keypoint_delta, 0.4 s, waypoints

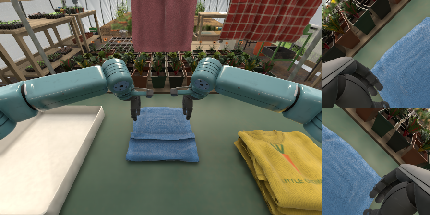R 105 379 408, 0 99 -17, 0 17 99, 22, tips 15 28 124, 21 65 125, 4 66 125. L -102 379 403, 0 99 -16, 0 -16 -99, 23, tips 15 -28 124, 21 -66 125, 4 -66 125. Base. Head 0 40. Camera 447, 0 64 77, 100 0 0

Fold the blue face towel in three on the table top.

R497500475500504520500498503t500504500i500495500m500495500 L504499477499505519499499502t500495500i500504500m500505500
